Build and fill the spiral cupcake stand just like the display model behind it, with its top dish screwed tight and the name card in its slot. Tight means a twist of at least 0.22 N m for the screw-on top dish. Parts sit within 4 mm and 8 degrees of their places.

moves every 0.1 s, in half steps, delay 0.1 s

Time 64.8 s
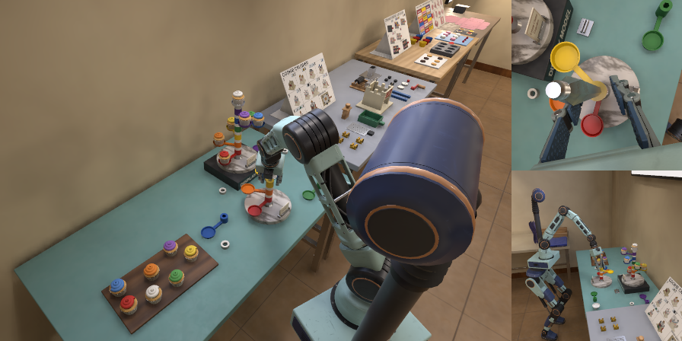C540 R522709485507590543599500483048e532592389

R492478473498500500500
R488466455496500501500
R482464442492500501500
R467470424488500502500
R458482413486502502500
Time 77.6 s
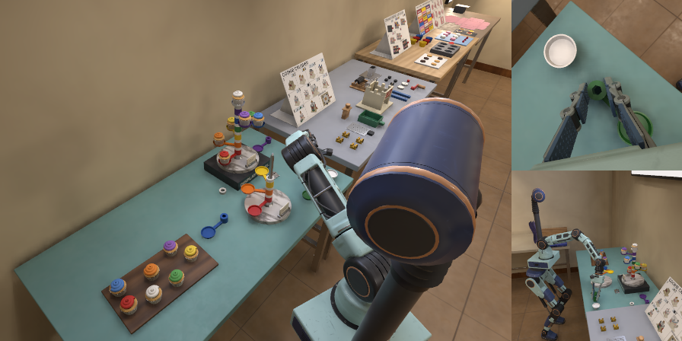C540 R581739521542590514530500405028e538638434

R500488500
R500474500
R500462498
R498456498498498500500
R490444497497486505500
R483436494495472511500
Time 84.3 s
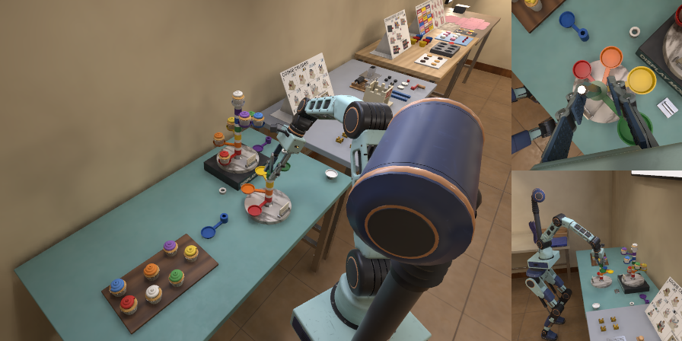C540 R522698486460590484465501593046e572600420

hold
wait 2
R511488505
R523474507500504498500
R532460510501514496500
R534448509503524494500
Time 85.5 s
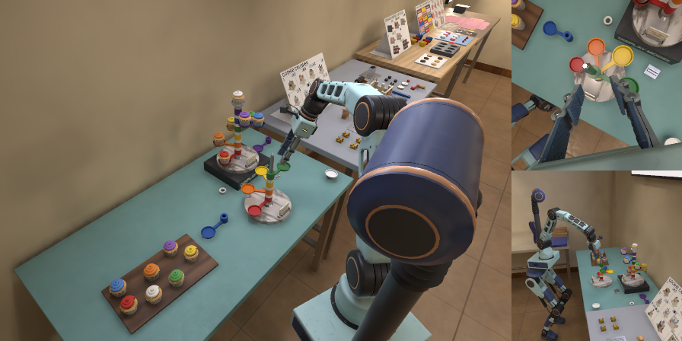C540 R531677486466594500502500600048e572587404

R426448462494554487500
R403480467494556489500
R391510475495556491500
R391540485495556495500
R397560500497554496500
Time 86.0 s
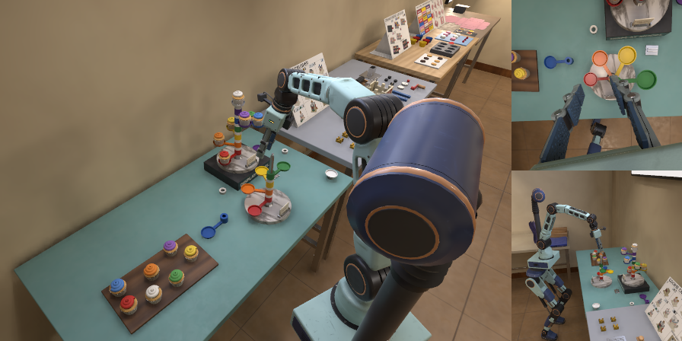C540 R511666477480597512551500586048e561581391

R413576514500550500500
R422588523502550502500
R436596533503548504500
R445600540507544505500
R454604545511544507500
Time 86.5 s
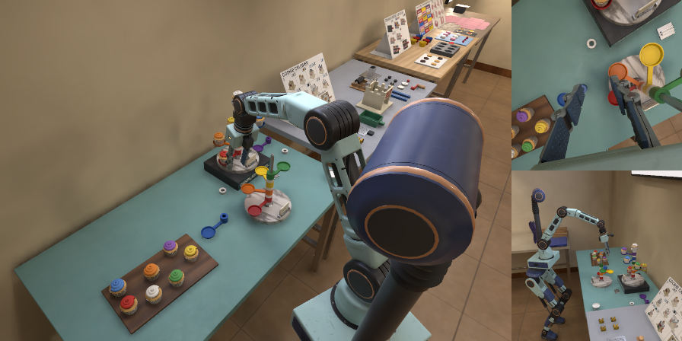C540 R488687481489597520585499553048e542591399

R458604544513542506500
R462602546515538506500
R466606547517536504500
R474598544517532504500
R479586539517528504500
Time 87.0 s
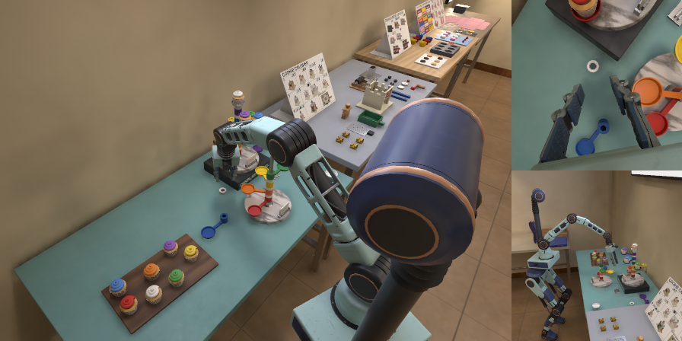C540 R476715493495594534598499517048e523610405

R486568532514520502500
R491554523510514501500
R499542518506508501500
R502530514
R503516508
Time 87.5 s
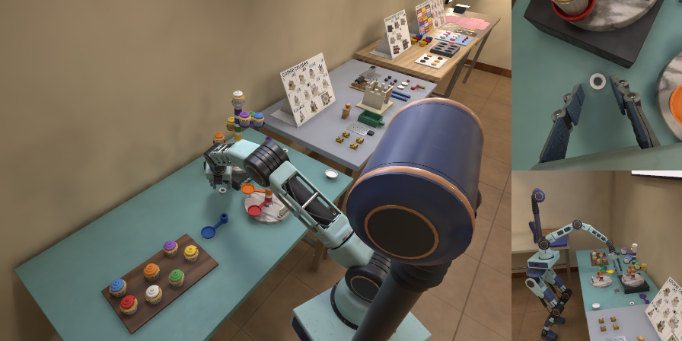C540 R471732501501590544600499500048e511626407

hold
hold
hold
R501514508
R502526514
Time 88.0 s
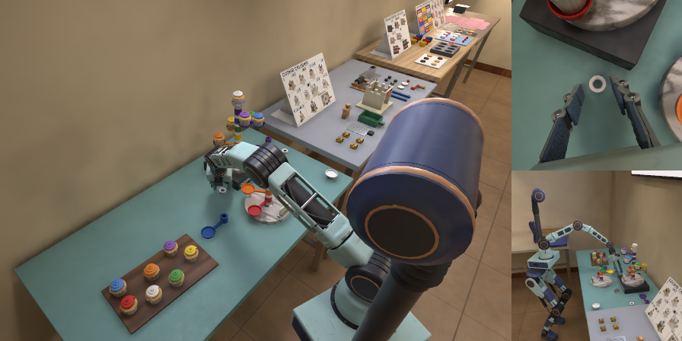C540 R472735502500590544600500500048e511628407

R500530514
R497522510500500500460
R499514506500500500460
R501506504502500500460
R500502500502500502462
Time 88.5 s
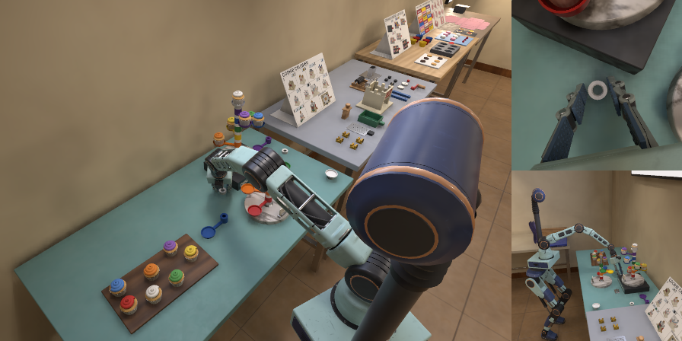C540 R472741505501590544600499500032e511633410

hold
hold
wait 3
R502488500
R502474500
R502460500
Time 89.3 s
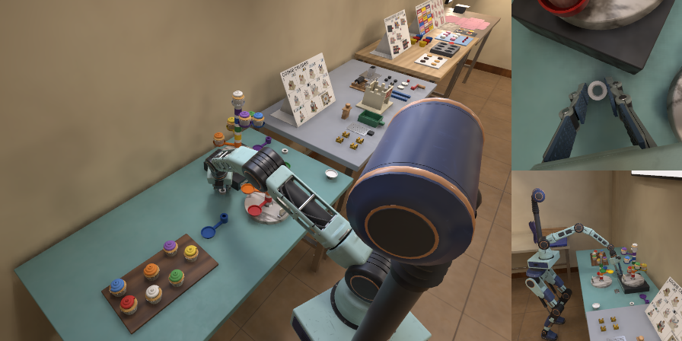C540 R472740505500590545600500500031e511633410

R504452499498502498500
R511438494498504498500
R519422489498506500500
R530410484498508500500
R540406480496508499500
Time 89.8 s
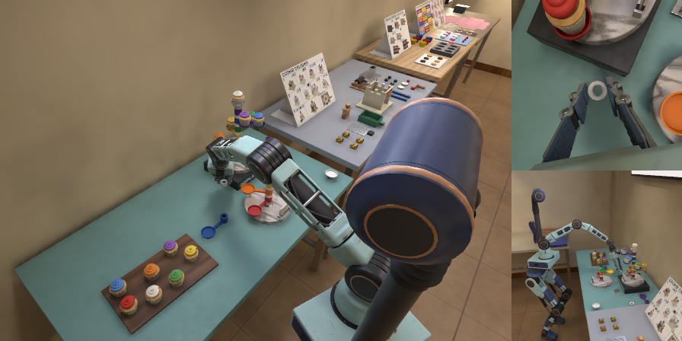C540 R474725503501590544600500497031e514622407

R545406476496510499500
R549406475498512500500
R553406474498512500500
R555408476498512498500
R556412480498514498500
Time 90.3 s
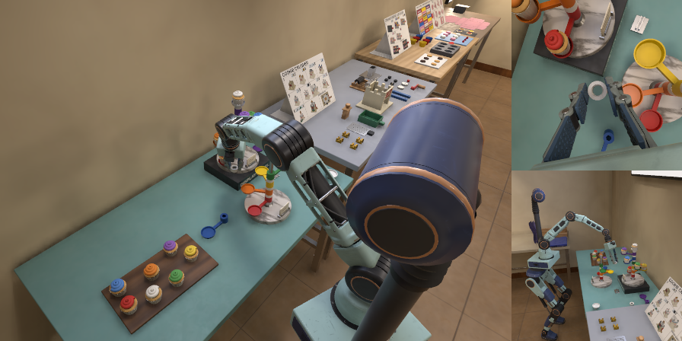C540 R487699497504591542599501488031e523603397

R558414482500514498500
R562412481502514498500
R564414479502516498500
R568424478502516498500
R570438478502516498500
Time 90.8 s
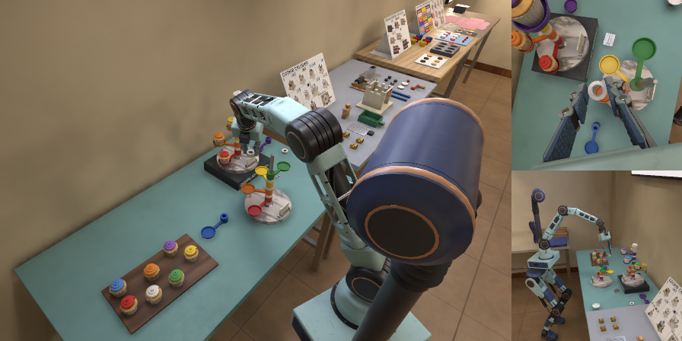C540 R503675491510590541597501475031e534590387

R564460479502514498500
R554480480502510500500
R542494484
R531500490500502498500
R517502494
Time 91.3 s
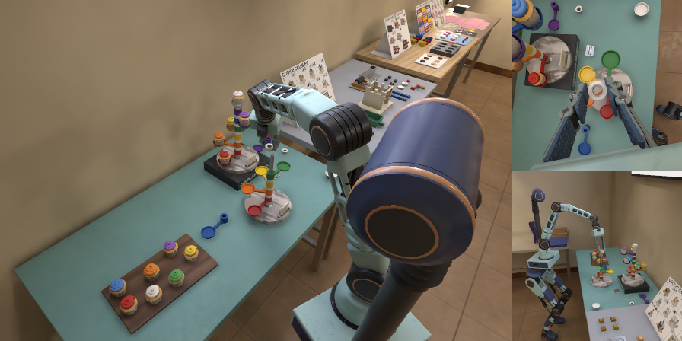C540 R519666486514590542594501466031e544582379

hold
hold
hold
R500508502
R500516502
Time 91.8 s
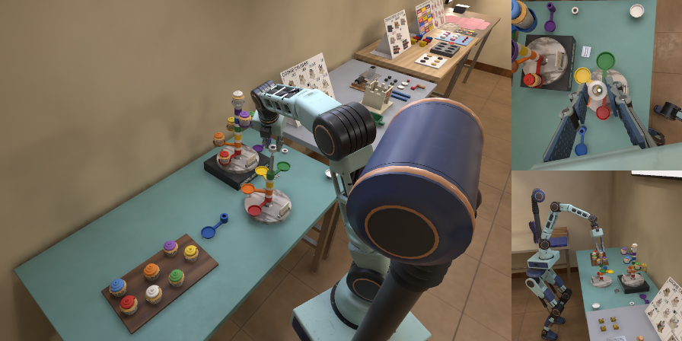C540 R522666485515590541594500465031e545582379

R500520502
R500520502498500502500
R500522500
R500524500
R500526500
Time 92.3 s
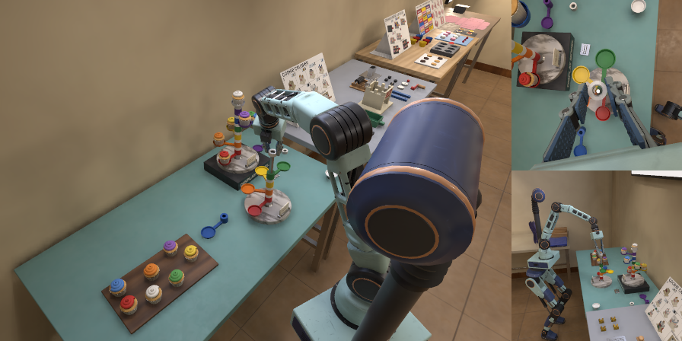C540 R522672485514590541594501465031e544582380

R500528500
R500532500
R498538500
R500552500
R500560500
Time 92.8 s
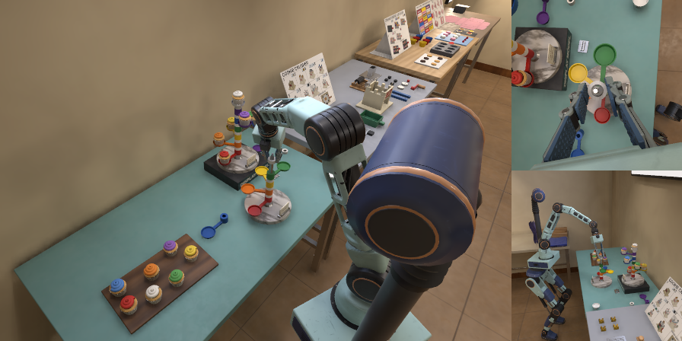C540 R522681485515590541594500465031e541584382

R500552500
R500538500
R500526500
R500520500500500500517
R500510500
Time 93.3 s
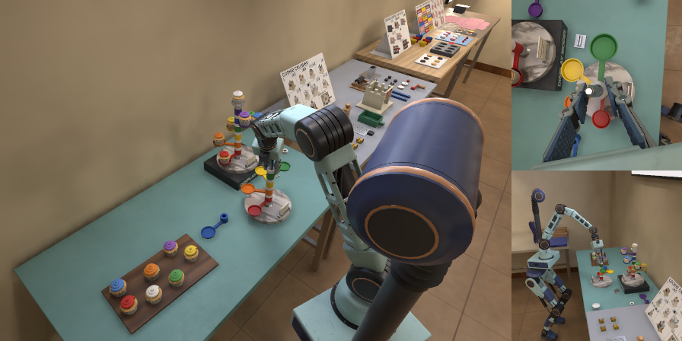C540 R522692485514590541594501465031e537587385

hold
R500500500
hold
hold
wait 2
R494488489
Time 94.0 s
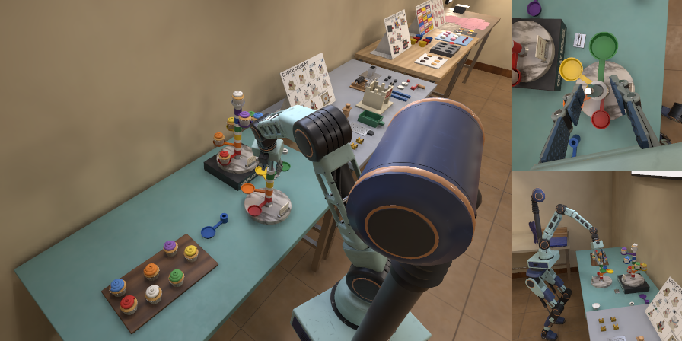C540 R522693485515590541594500465048e537588385

R488476473
R476468457
R462470445
R443488437
R427514442500498500500
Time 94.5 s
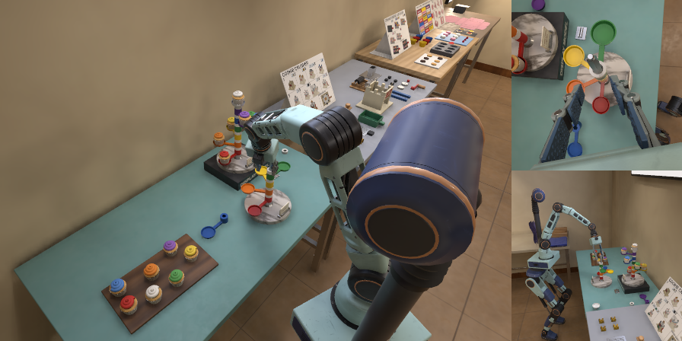C540 R515687475514590541594501466048e539584378

R419544453500496498500
R418564465500494498500e438532491
R419572469500492500500
R421572471500492502500
R427576470500490502500
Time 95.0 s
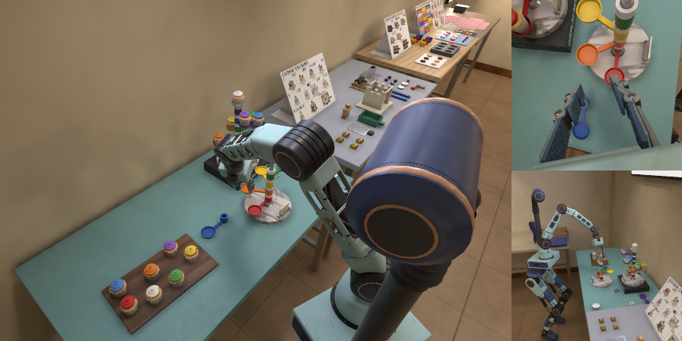C540 R494701464513590542595500470048e527590374

R431580471500488500500
R440584478500488500500
R454584488500488502500
R472574500500488502500
R487562508500490500500
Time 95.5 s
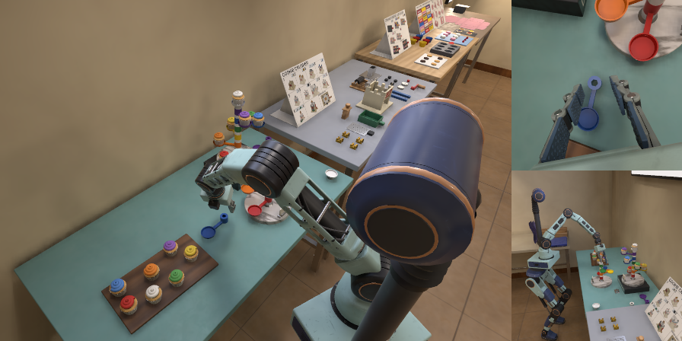C540 R478723458509590543598500480048e512603374

R495546511
R499530510498496502500
R501516506
hold
hold
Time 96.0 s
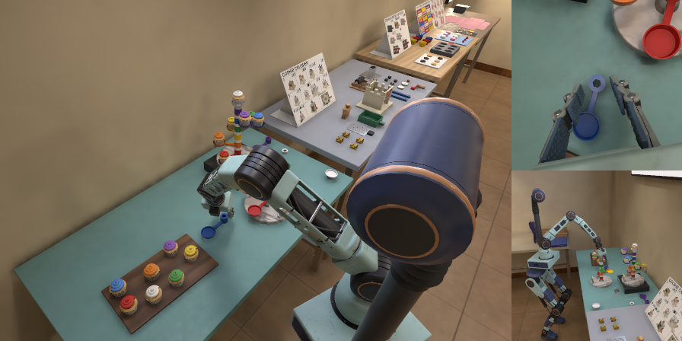C540 R477732461507590543599500484048e507609378

hold
R501514508
R502530514
R502534516
R504528514500500500460
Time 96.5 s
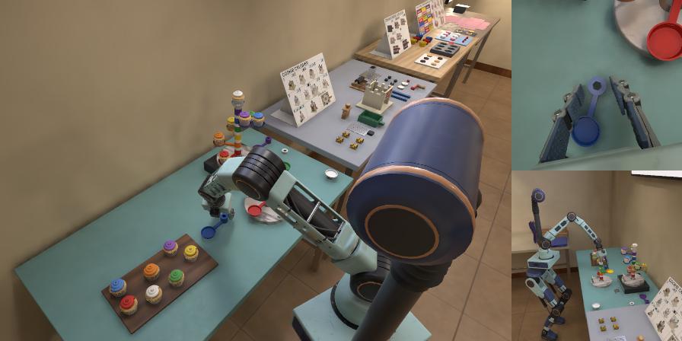C540 R477736462507590543599500484048e506611380

R503516510502500500460
R501506504502500500460
R498500500500500500461
hold
hold
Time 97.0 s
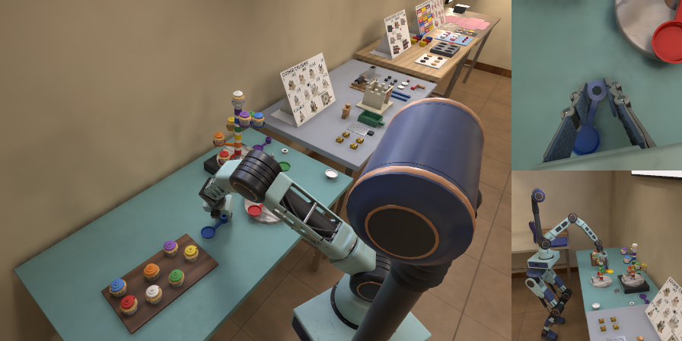C540 R477739464507590544599500484028e505615382

hold
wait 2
R500486500
R500472500
R502460500
R504454499498498500500
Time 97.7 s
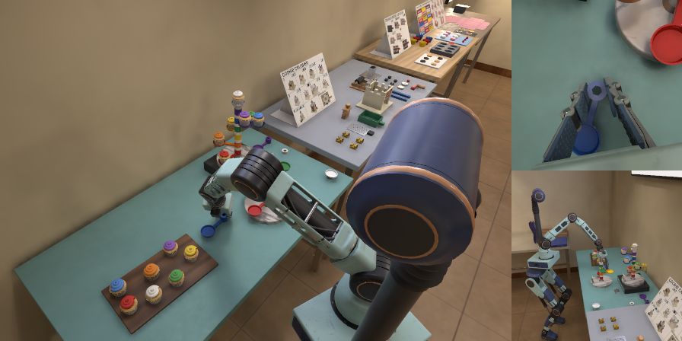C540 R477736464507590544599500484028e506613381

R504440501494486501500
R510428503488472500500
R519414503482458501500
R523406507480448501500
R531404508482444499500
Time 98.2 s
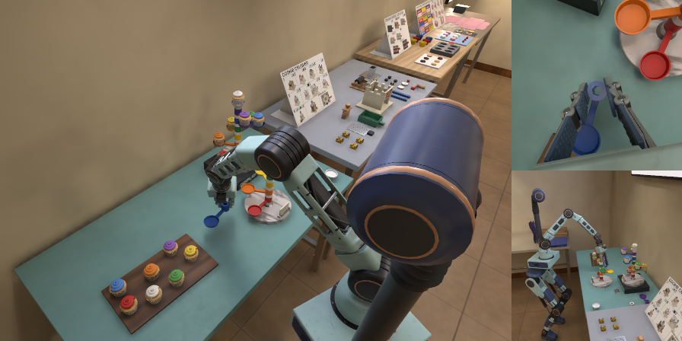C540 R479719464499593537600499504028e521598386

R534410509485444496500
R534414511489442495500
R536416515492440497500
R541420517496440499500
R541428518498442500500
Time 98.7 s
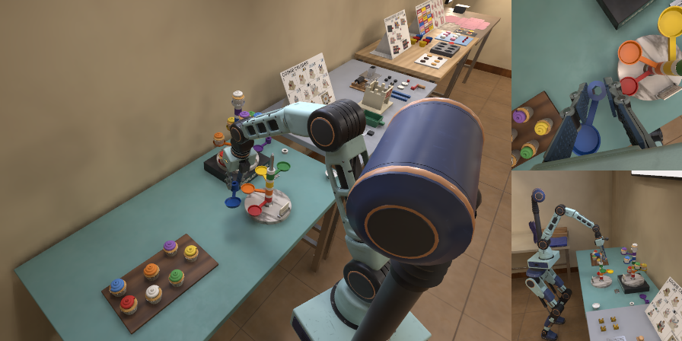C540 R489695467487597522583499555028e547586393

R541432520500442502500
R544436524503440504500
R544442526503440506500
R542448528503442508500
R543452530503442510500
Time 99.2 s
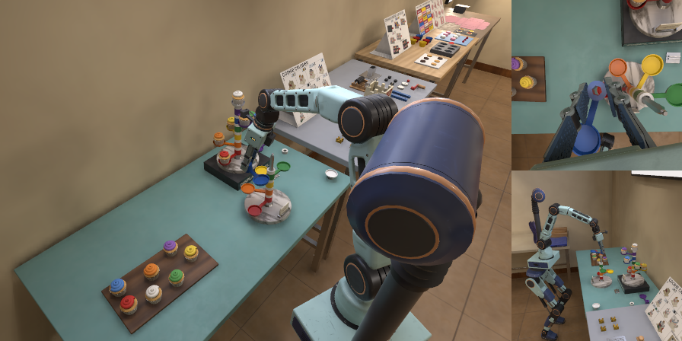C540 R500677473475596512541500591028e562582394

R545456530502442512500
R544466528502446512500
R542476526499452510500
R537482521499460510500
R533490520499464508500
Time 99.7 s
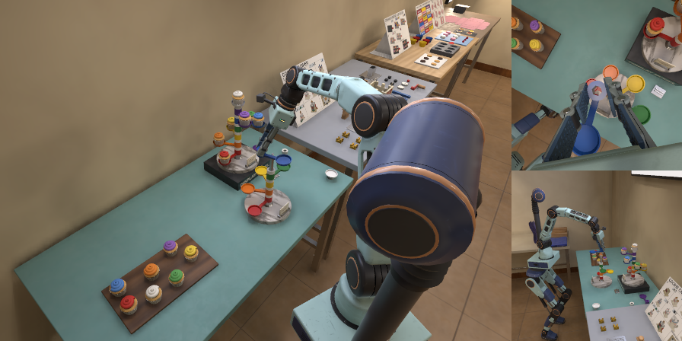C540 R512666480463593497492500600028e571586403

R529496518499470506500
R526500514499476506500
R526502513499484504500
R524504513498490502500
R515504508
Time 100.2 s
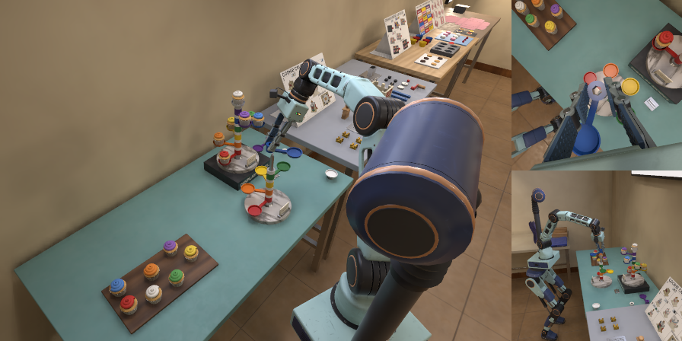C540 R520664485460590485466500594028e575592412

hold
hold
R498500500
hold
R500506500
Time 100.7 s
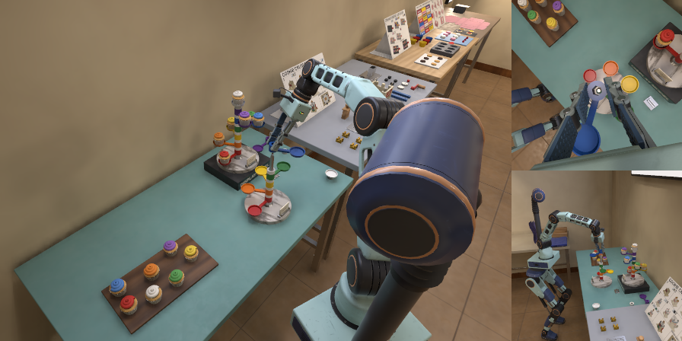C540 R522665486460590484464500593028e576594414

R500514500
R500518500
R500520500
R500520500
R500522500
